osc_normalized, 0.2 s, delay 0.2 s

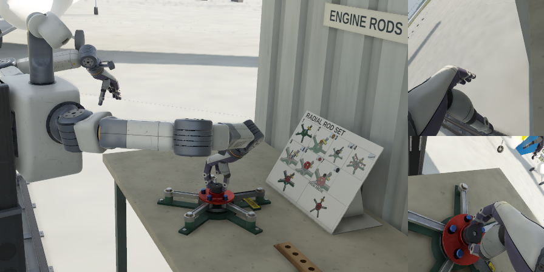R 503 -282 86, 0 0 -100, -26 96 0, 32, tips 8 22 124, 24 69 125, 6 69 125, -10 41 57, -21 41 52. L 470 451 202, 0 0 -100, -91 -42 0, 96, tips 15 12 123, 21 -106 124, 4 -106 125, -13 -107 122, -28 -104 102. Base. Camera -451 -1586 796, 54 78 -32, 83 -56 3

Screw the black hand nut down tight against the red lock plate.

[0.002, 0.000, 0.000, -0.003, 0.002, -0.010, 0.66, 0.004, 0.002, -0.006, 0.000, 0.000, 0.000, 0.000, 0.000, 0.000, 0.002, 0.008, -0.006, -0.003, 0.008, -0.006, 0.000, 0.000, 0.000, 0.000, 0.000, 0.000, -1.00, 0.000, 0.000, 0.000, 0.000, 0.000, 0.000, 0.000, 0.000, 0.000, 0.000, 0.000, 0.000, 0.000, 0.000, 0.000, 0.000, 0.000, 0.000]
